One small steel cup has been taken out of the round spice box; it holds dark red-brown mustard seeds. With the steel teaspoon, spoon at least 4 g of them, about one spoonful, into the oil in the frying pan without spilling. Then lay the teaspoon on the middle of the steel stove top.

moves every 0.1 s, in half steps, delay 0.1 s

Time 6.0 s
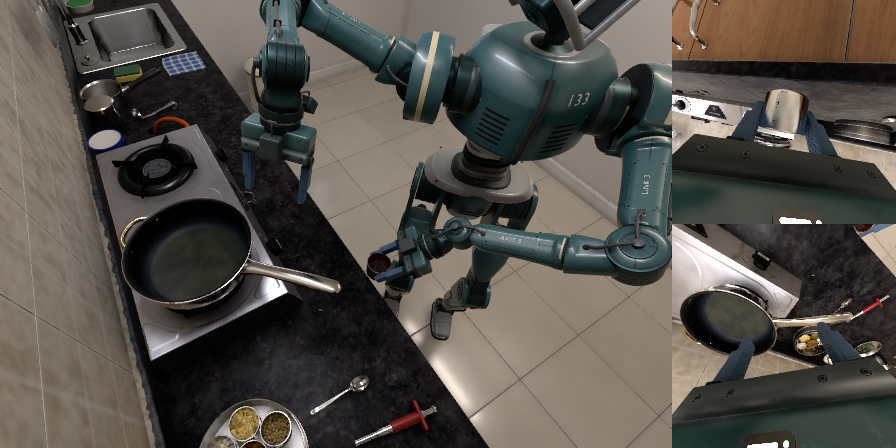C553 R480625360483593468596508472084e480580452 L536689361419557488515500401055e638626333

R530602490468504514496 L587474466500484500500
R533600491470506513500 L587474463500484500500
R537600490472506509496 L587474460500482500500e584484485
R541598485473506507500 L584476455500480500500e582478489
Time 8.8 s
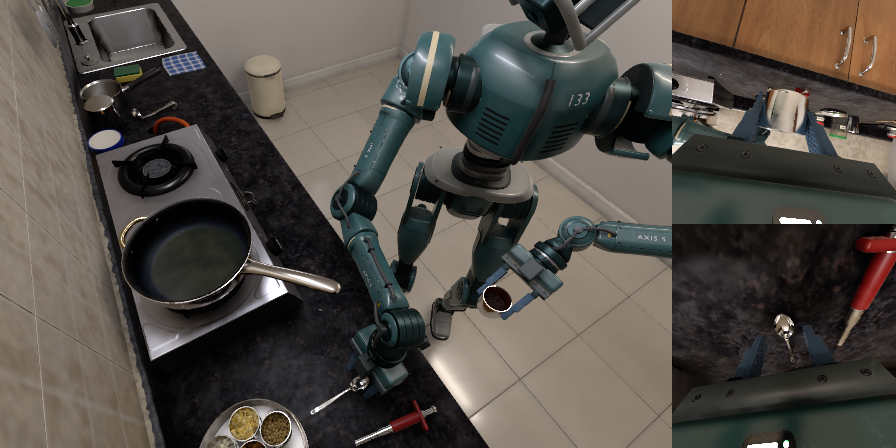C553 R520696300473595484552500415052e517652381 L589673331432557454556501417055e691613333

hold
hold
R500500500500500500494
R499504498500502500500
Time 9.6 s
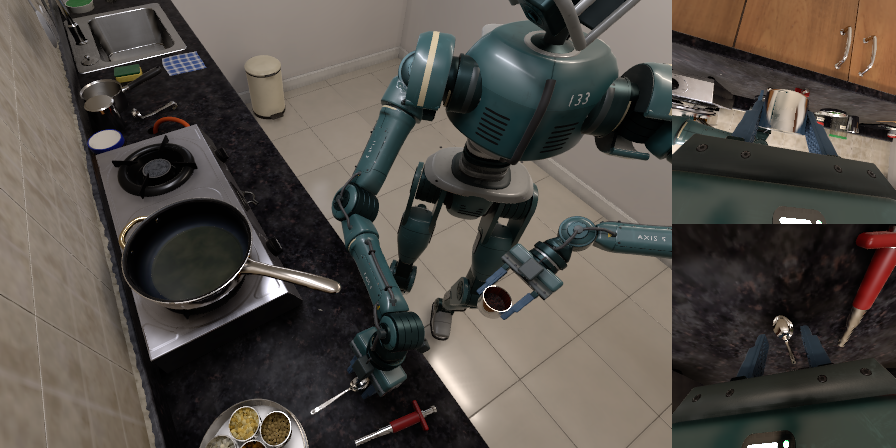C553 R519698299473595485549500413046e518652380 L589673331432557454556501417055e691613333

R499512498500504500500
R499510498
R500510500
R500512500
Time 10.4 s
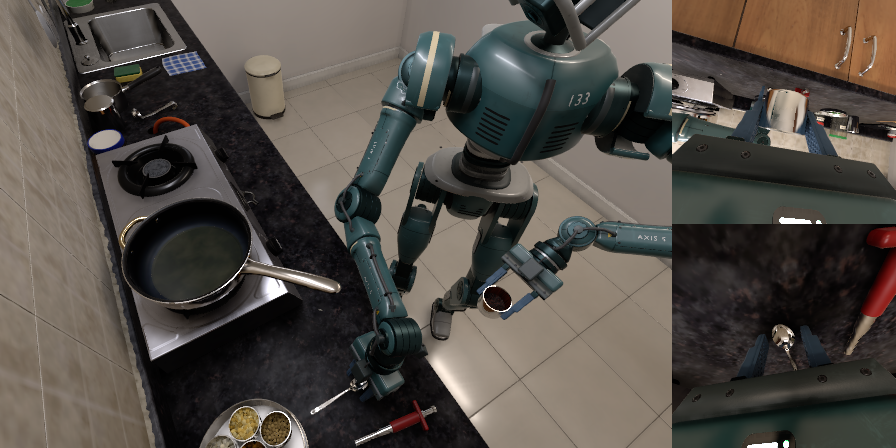C553 R519703299473595485548500412045e519653380 L589673331432557454556501417055e691613333

R500500500
hold
hold
hold
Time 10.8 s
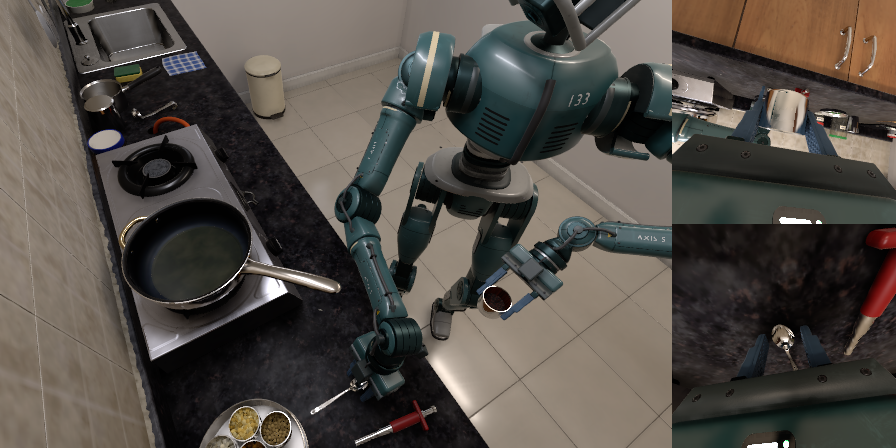C553 R519703299473595485548500412046e519653380 L589673331432557454556501417055e691613333

hold
hold
R500500500500500500496
hold
R500500500500500500460
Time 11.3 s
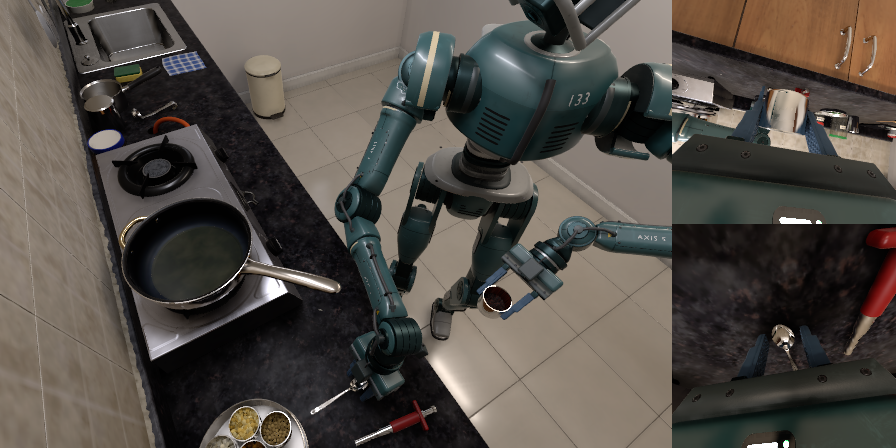C553 R519703299473595485548500412042e519653380 L589673331432557454556501417055e691613333

R500500500500500500460
R500500500500500500467
hold
hold
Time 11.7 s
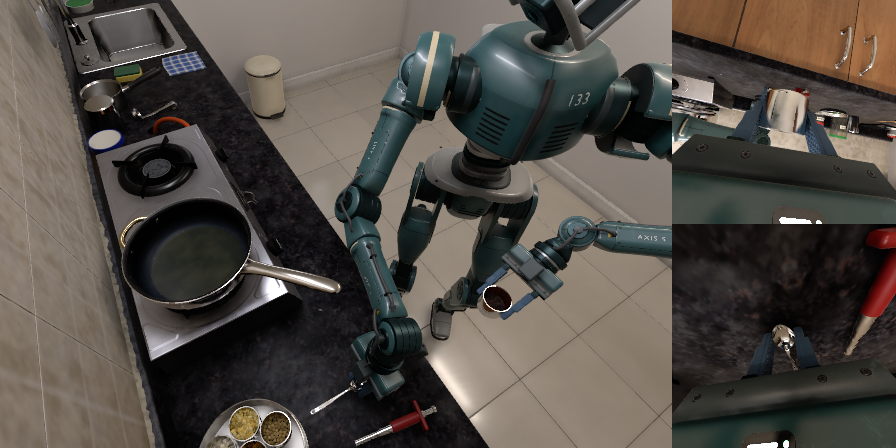C553 R519703299473595485548500412028e519653380 L589673331432557454556501417055e691613333

hold
R501494502500502500500
R505490504500506500500
R511488504500514500500
R518488507500524500500
R522490509498532501500
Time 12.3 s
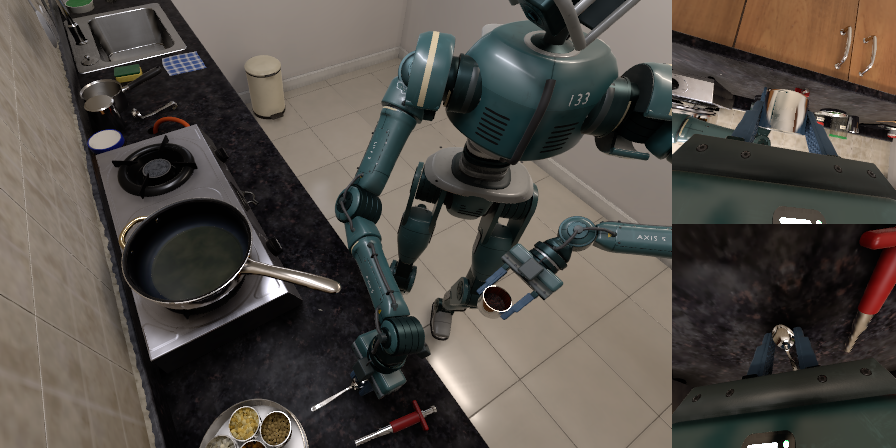C553 R521701299472595487541500409028e521653379 L589673331432557454556501417055e691613333

R523494511500536500500
R524498512500540500500
R523498511500540500500
R520500510501540502500
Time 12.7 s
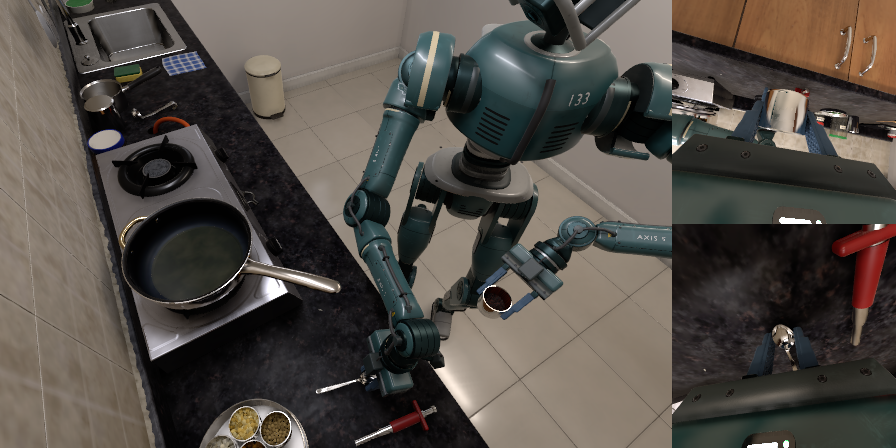C553 R526700302470595495515500401028e526654377 L589673331432557454556501417055e691613333

R517498510500540500500
R519500509500540500500
R519500509500538500500
R519500509500538500500
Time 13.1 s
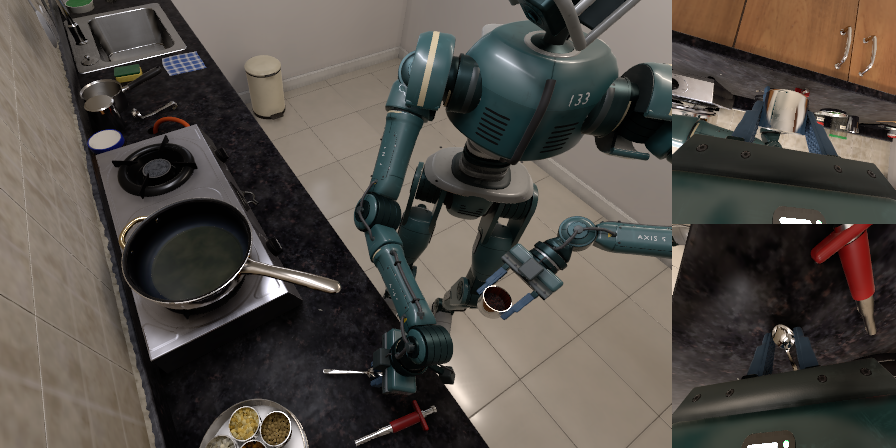C553 R530700304469595504486500401028e532653374 L589673331432557454556501417055e691613333

R517500510500540500500
R516500508500540500500
R518500507500538500500
R515500506500538500500
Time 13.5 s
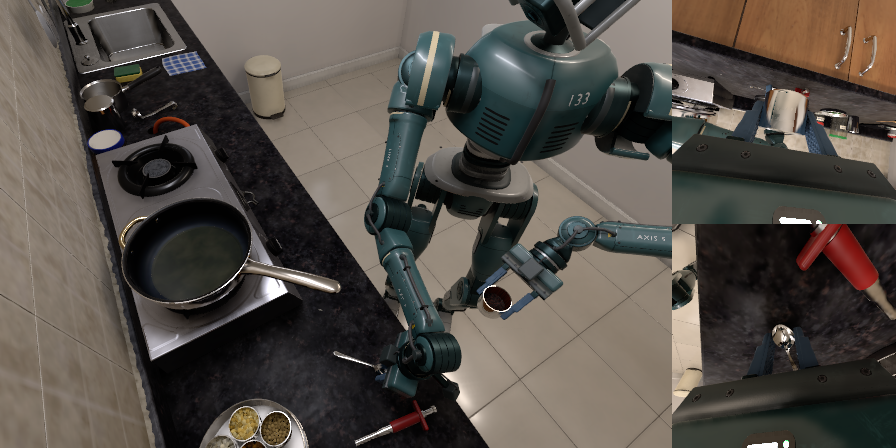C553 R533700305472595513458500409028e537652372 L589673331432557454556501417055e691613333

R516498508500540500500
R515500506500540500500
R515502506500538500500e510490490
R512502506500538500500e507490492
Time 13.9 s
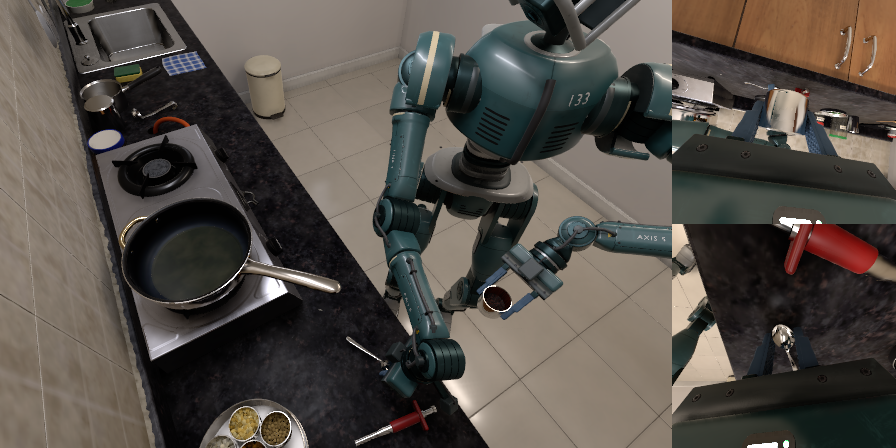C553 R536700307477595520433500425028e540650370 L589673331432557454556501417055e691613333

R512502506498540501500e510494493
R511504504500540500500e510492493
R511506504500538500500
R508506504500530500500
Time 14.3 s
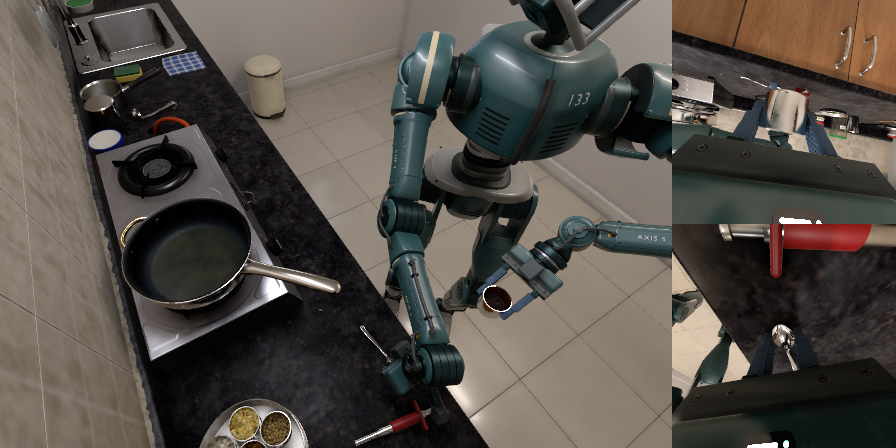C553 R539700308484595526415500448028e542648369 L589673331432557454556501417055e691613333

R507508502500522500500
R504508502500512500500
R500506500500504500516
R498504501
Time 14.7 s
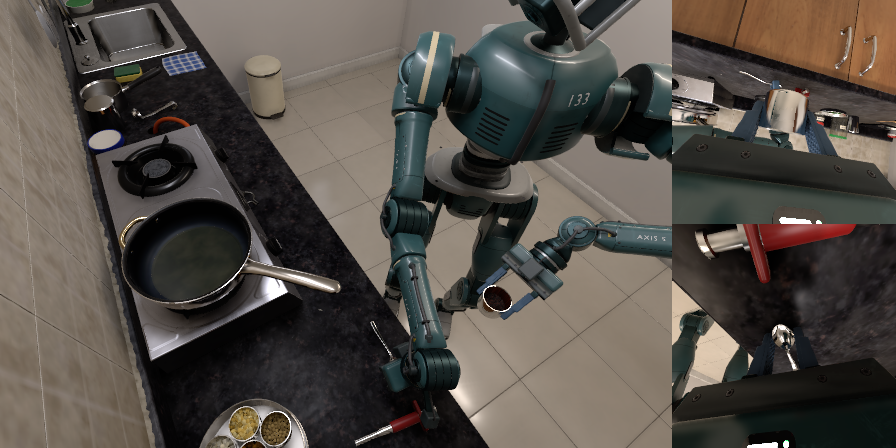C553 R540702309488595528408500460028e543648368 L589673331432557454556501417055e691613333

hold
hold
hold
R500500503494500499500
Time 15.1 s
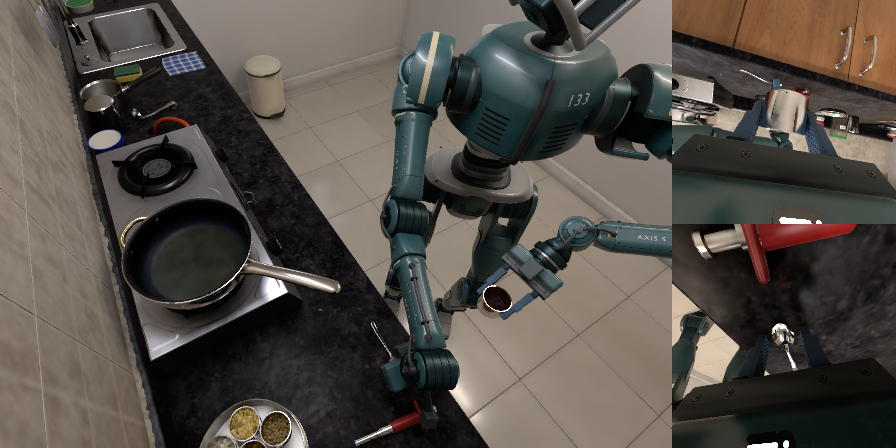C553 R540702309488595528408500460044e543648368 L589673331432557454556501417055e691613333

R498498504489500496500
R497498510480500490500
R497496512473500487500
R493494518468500487500
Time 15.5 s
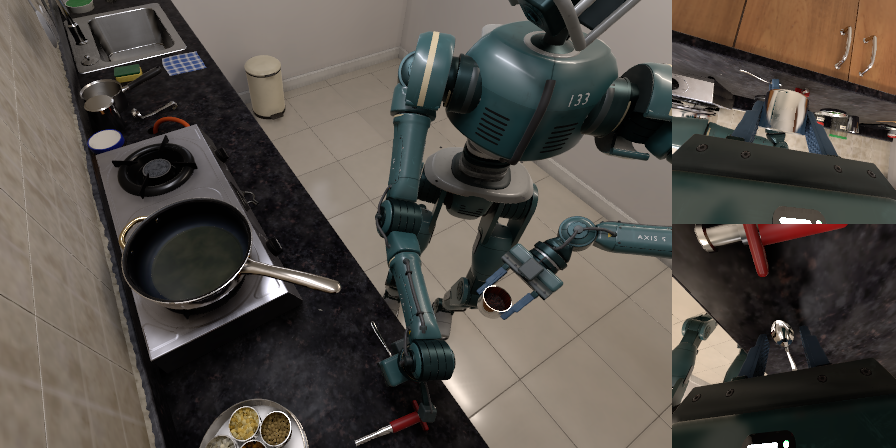C553 R540702310492598518408500460044e539658377 L589673331432557455556501417055e691613333

R493492518466500485500
R493492518465500483500
R494492515465500483500
R494492515466500485500
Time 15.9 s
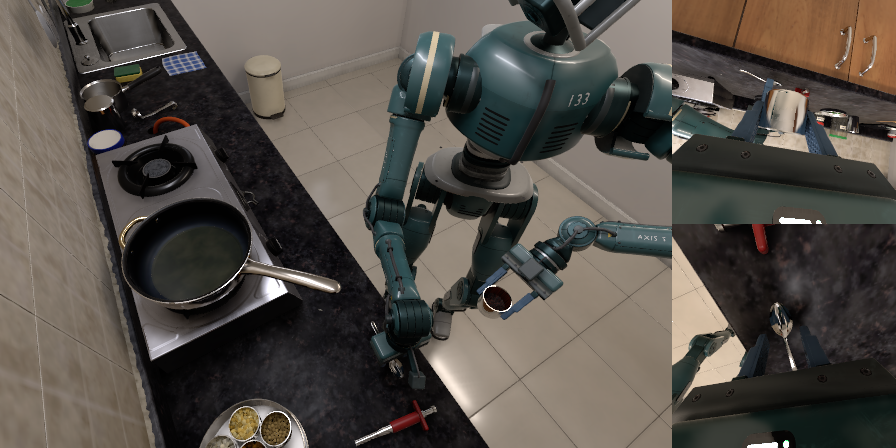C553 R538700314503600492408500460044e535669391 L589673331432557455556501417055e691613333

R494492515466500485497
R495494516465500483500e489532573
R492498516466500485500
R492498516466500485500
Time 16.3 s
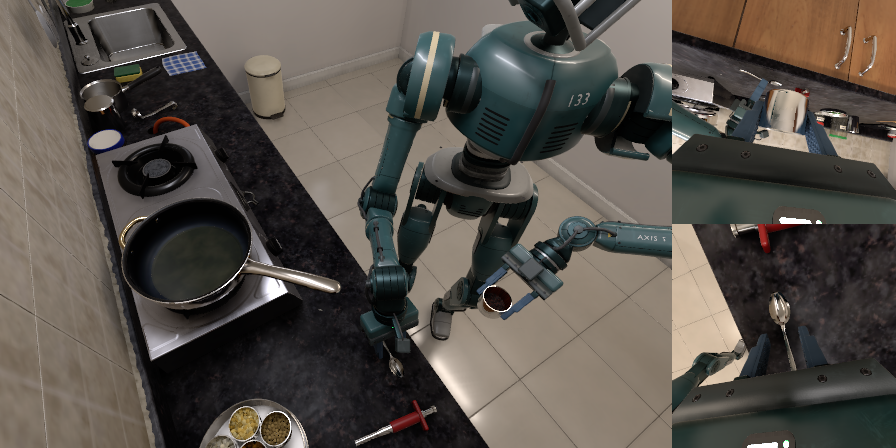C553 R537699317514594468408500460041e533676406 L589673331432557455556501417055e691613333

R492498516466500485497
R495498516466500485500
R495498516468500487500
R494498512476500491500
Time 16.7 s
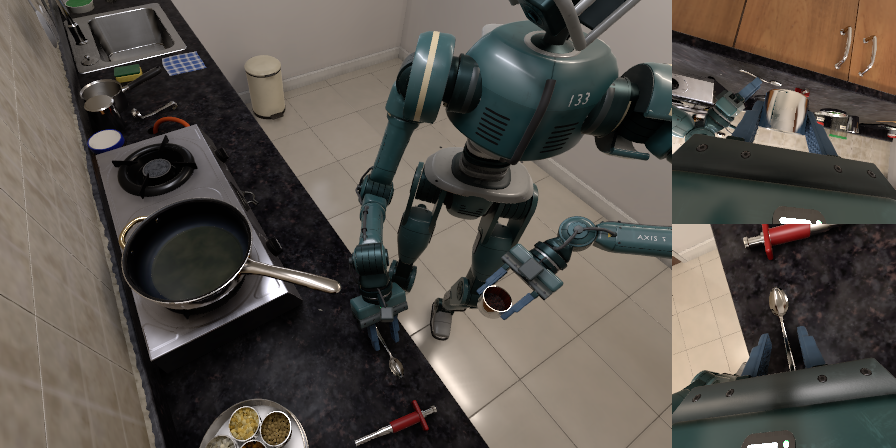C553 R535698320523581446408500460038e535681421 L589673331432557454556501417055e691613333

R495498506485500494500
hold
hold
hold
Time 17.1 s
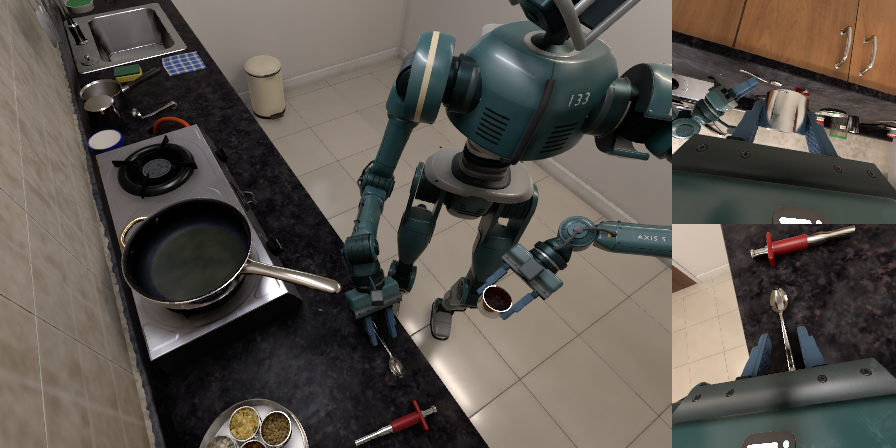C553 R534698322527575439408500460038e536681425 L589673331432557454556501417055e691613333

R501504502499500498494
R500508503
R500510503
R498512501500502500500
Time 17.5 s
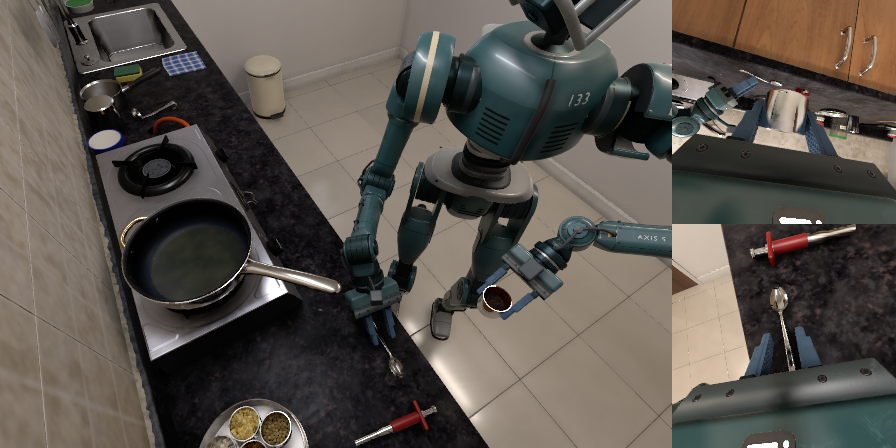C553 R534699322527574438408500460032e536681426 L589673331432557454556501417055e691613333

R498512501
R498512501
R500510500
R500510500
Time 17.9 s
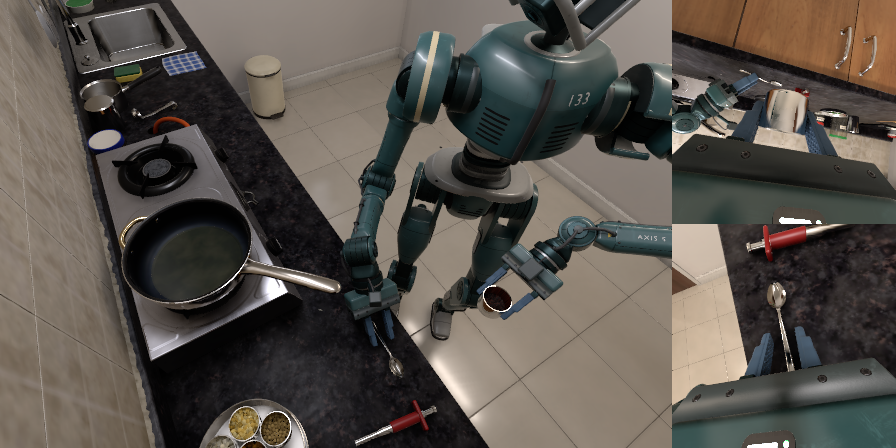C553 R534702322527574438408500461032e537681427 L589673331432557454556501417055e691613333

R500510500
R500514500
R500500500
hold
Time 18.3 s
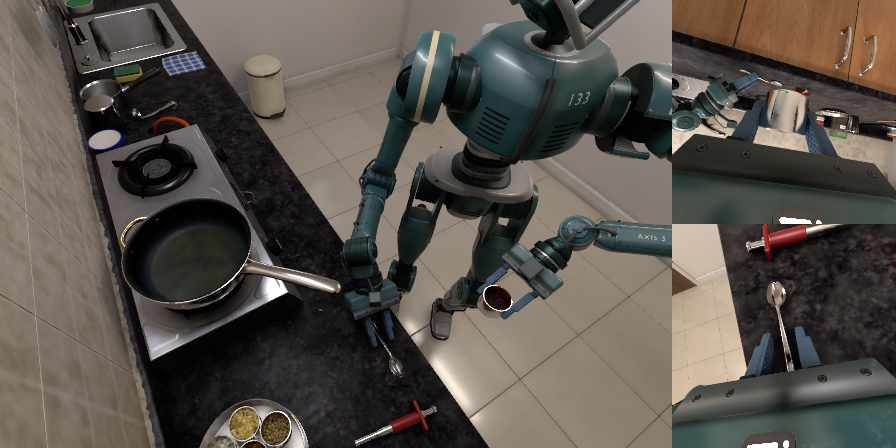C553 R534702322527574438408500461032e537681427 L589673331432557454556501417055e691613333

hold
hold
hold
hold
R500500500500500500496
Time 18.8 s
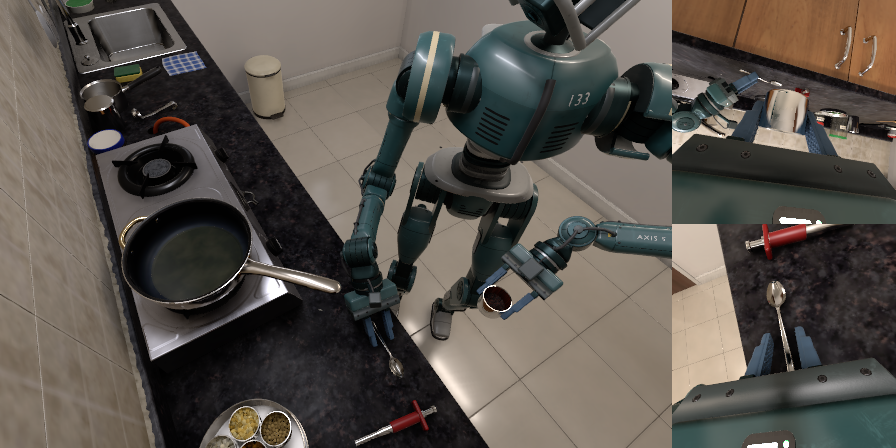C553 R534702322526574438408500461032e537682427 L589673331432557454556501417055e691613333

hold
R500500500500500500472
hold
hold
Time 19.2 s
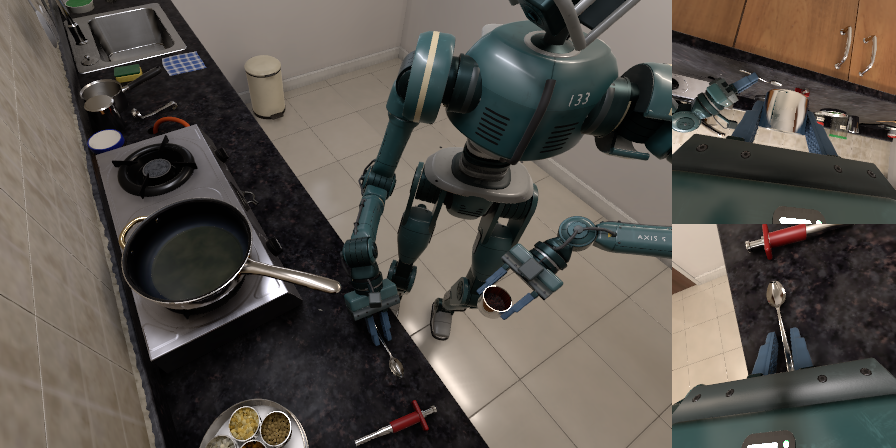C553 R534702322526574438408500461010e537682427 L589673331432557454556501417055e691613333

hold
hold
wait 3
L497500500499500498500
L492500499496500495500
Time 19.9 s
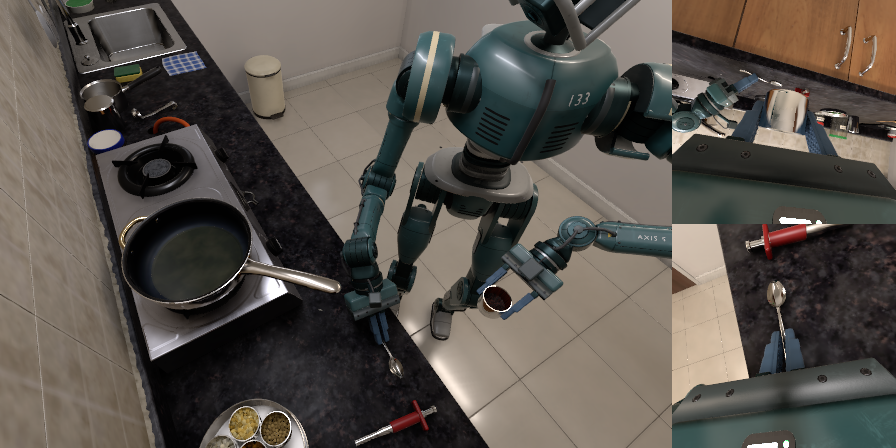C553 R534702322526574438408500461007e537682427 L589673331432557454556500417055e691613333

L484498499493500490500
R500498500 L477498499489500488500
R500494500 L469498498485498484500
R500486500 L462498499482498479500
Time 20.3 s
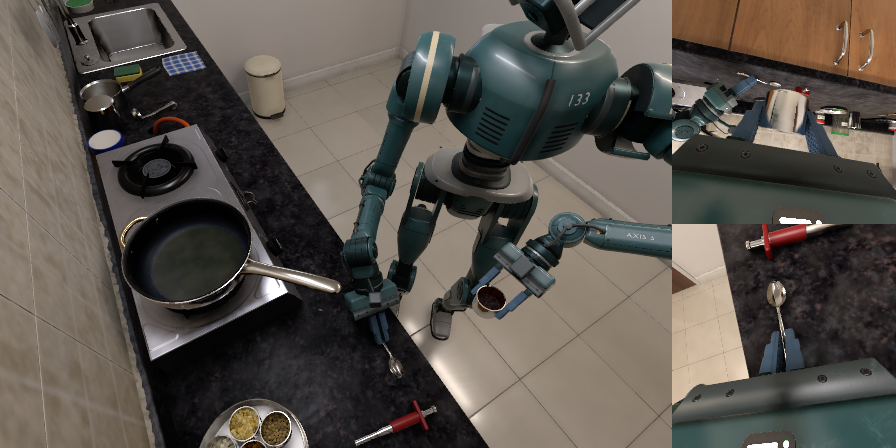C553 R534701322526574438408500461007e537681427 L584673331437560450556489418055e681611330

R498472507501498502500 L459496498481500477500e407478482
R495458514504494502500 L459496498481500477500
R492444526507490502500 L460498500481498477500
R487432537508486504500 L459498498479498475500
